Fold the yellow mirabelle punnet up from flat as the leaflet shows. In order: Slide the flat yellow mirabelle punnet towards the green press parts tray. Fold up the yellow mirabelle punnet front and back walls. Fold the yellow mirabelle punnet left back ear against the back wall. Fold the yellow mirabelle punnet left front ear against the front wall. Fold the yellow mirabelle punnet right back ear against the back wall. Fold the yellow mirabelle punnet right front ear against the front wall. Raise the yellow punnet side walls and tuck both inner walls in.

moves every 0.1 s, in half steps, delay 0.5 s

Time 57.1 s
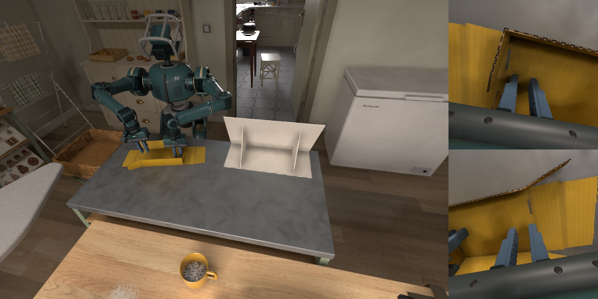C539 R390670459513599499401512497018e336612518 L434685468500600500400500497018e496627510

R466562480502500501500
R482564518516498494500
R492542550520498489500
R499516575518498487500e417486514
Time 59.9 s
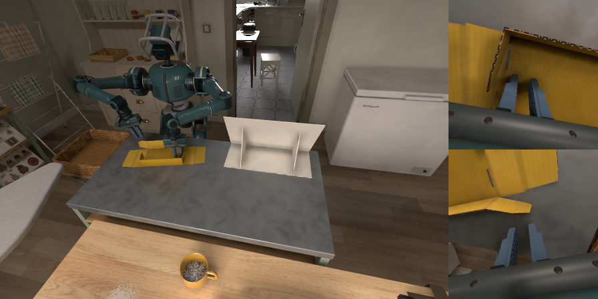C539 R374676499523597500403523497018e299611538 L434685468500600500400500497018e496627510

R569504441e577500451
R584504468
R577502508
R554502543
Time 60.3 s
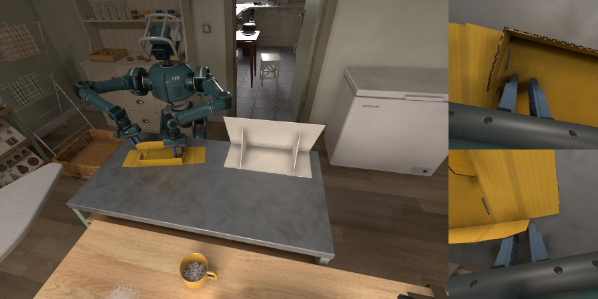C539 R376682483523597501403523497018e307616530 L434685468500600500400500497018e496627510

R525500536
R504500507
R496500493
R497502495
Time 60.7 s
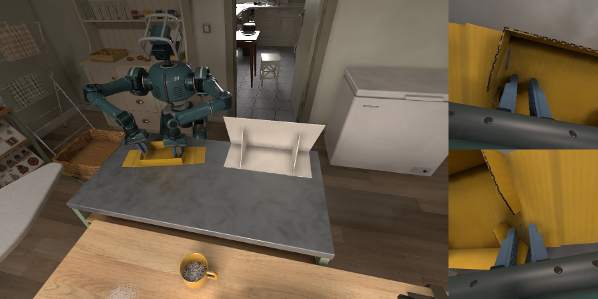C539 R392683477522598501403522497018e322616522 L434685468500600500400500497018e496627510

hold
hold
hold
hold
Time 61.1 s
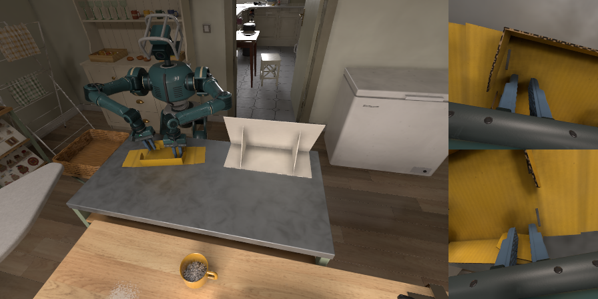C539 R395682481522597501403522497018e321615522 L434685468500600500400500497018e496627510

R483498479500500506500
R465496461501500513500
R440492468500500521500 L496514499
R421488484498500529500 L492504498
R421484484499500533500e502468507 L492466498
R432484474499500531519e517472499 L497424497500500500520
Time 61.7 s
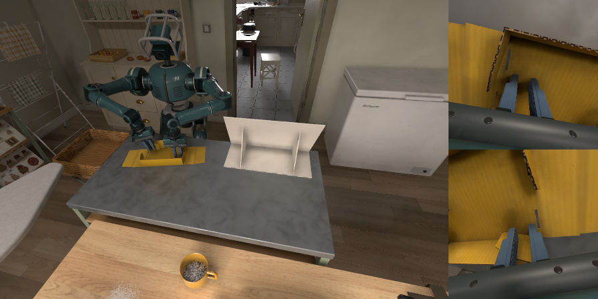C539 R394682480522598501402522497018e322615522 L434685468500600500400500497018e496627510

R450486458499500525500e527488491 L508418488501500498500
R462492445499500518500e535502485 L514442475499500496500
R466496438500500515500e540506484 L515454469500500494500
R465496442500500515500 L523456471500500492500
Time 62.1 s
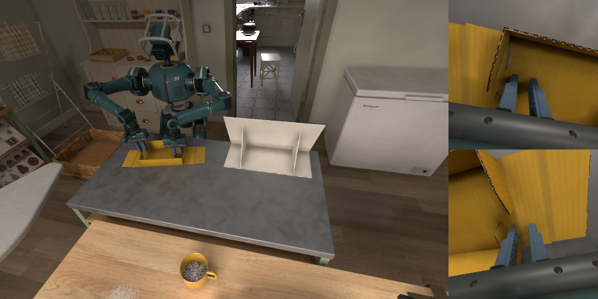C539 R380680475505600500400505497018e322611523 L433684468501600500400501497018e495626510

R462496464499500518500 L557474483501500484500
R463498485498500520500 L591496495501500475500
R466500496499500518500 L608512502500500473500
R469502499498500514500 L608520502500500473500
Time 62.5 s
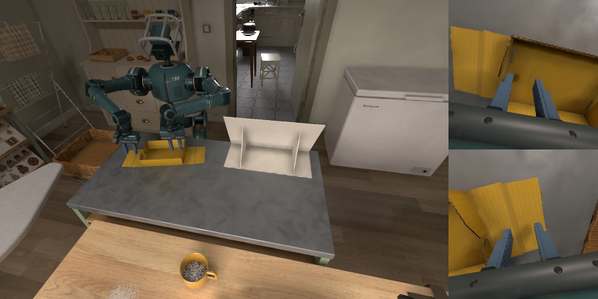C539 R370677464487599500401487497037e329610520 L435669464503600500400503497038e492618509

R471508500498500508500 L601534502500500477500
R473512499499500504500 L595550502501500484500
R477520500 L581566500e542518520
R481524501 L565570500e536522519
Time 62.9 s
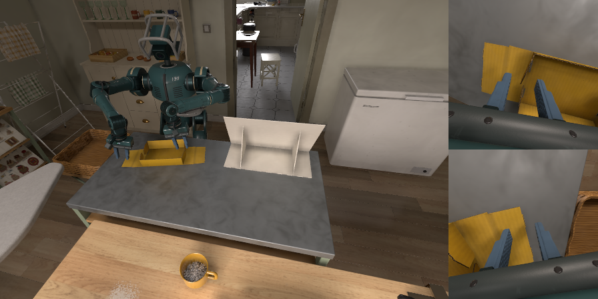C539 R361677458474597500403474497037e333610519 L450665461516599500401516497038e497616512

R487518501 L537544500
L512516501
hold
hold
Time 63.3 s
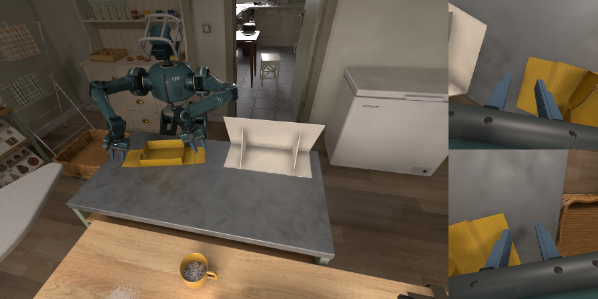C539 R355679458469595499405469498037e331611519 L472673462531595501405531498038e507619516

hold
hold
hold
L498498499
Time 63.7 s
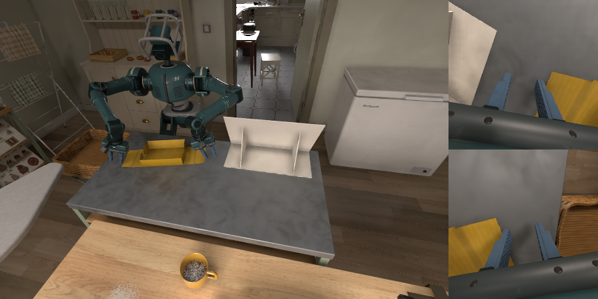C539 R353681458469595499405469497037e330612520 L478681462531595501405531498038e510621518

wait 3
R498512499 L499512502
R496522499 L499522502
R502516499 L494518500
R513510499 L484508499
R519510499 L479508500
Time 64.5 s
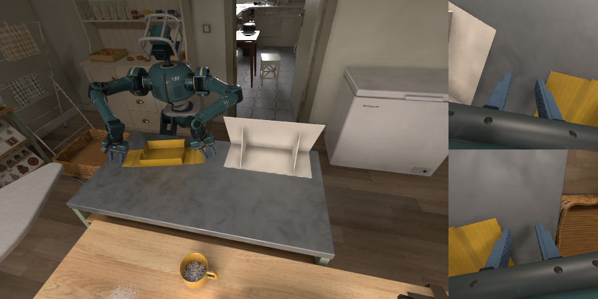C539 R353681458469595499405469498037e330612520 L478681462531595501405531498038e510621518

R521508500 L478508498502504501500
R519500499499494498500 L484498497499506502500
R518490497495490496500 L486490498493510502500
R515486498482486497500 L486484498480516503500
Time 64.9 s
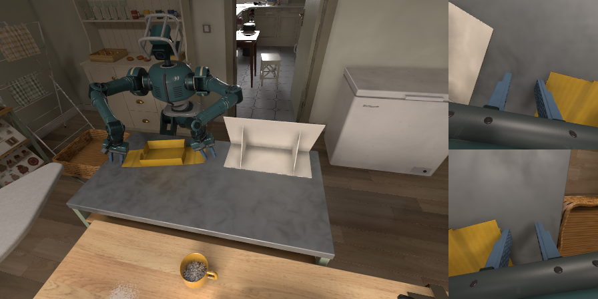C539 R353683458469595499405469498036e330613519 L478683462531595500405531497036e509622517

R515486500470484496500 L486484498470518504500
R514492502464488494500 L485490500465512505500
R516496503465494492500 L485496500464506508500
R518492503471502483500 L485492502470498516500
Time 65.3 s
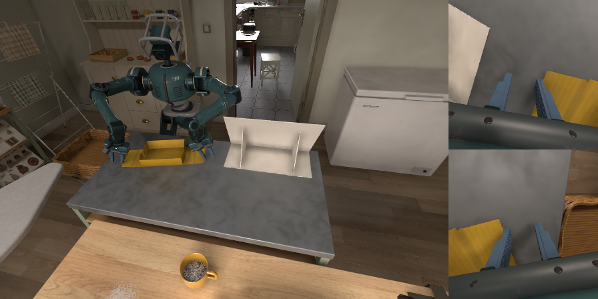C539 R354683458467594498406467496036e331612519 L476683462533594499406533499036e509622517

R519484506481508474500 L484484504480490525500
R520474504490506468500e464490523 L482474503489494530500
R524466503497502466500 L479466502495500532500
R529462502501498467500 L475462499499502531500
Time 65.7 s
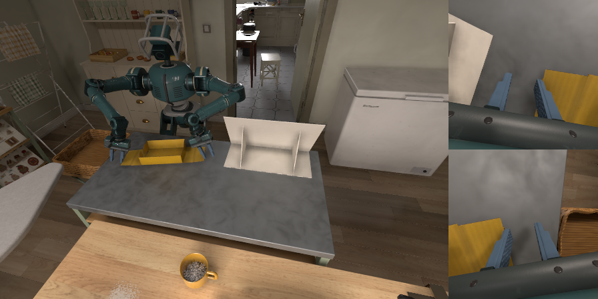C539 R354681457468591475406466497036e322607524 L476681462533592477406534500036e516621523

R533458501501498469500 L469458499499502531500
R539458501500500471500 L461458499500500529500
R546460501500500471500 L454460499500500529500
R550466500501500473500 L449466498499500527500
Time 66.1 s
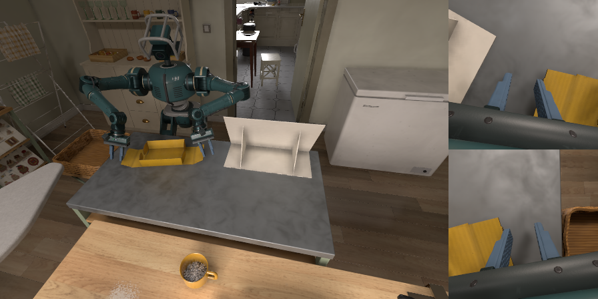C539 R356677458482592465402482505037e314605529 L474676463520592466402517491037e522622528

R554472501500498477513 L446472499500500523512
R554484501499496483500 L448486500499504518500
R548498499499494487519 L452498499499508512524
R544510500 L457510498500506506500e485498485
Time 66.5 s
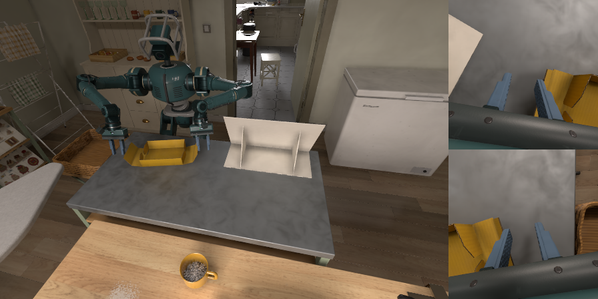C539 R363668458503594466400505505037e310605531 L467668462499594466400496491038e524621530

R535514500 L463514498
R520512502 L479510500
hold
hold
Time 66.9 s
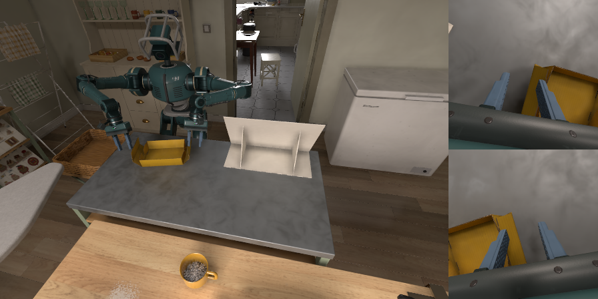C539 R374663458518592466402520503054e312606530 L456663462484592465402480493052e522621528

hold
hold
R511508497496496493500 L488510497494502507500
R522518496491494487500 L478518496490504512500
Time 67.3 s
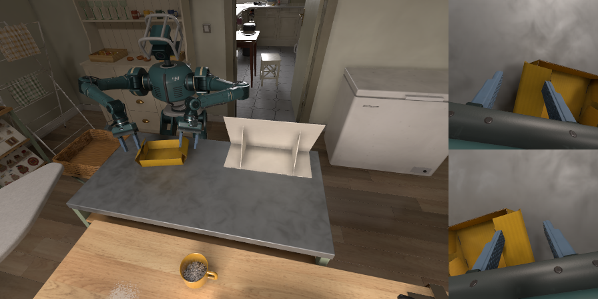C539 R381665459520592466402522502061e315607528 L450665462481592465403478494062e519620526

R522526496487498486500e489514503 L476526495488502513500
R521528498487504486494 L480528498488498513494
R521526500488504490500 L479526500487498511500
R522520502487504494482 L477520502486496506484
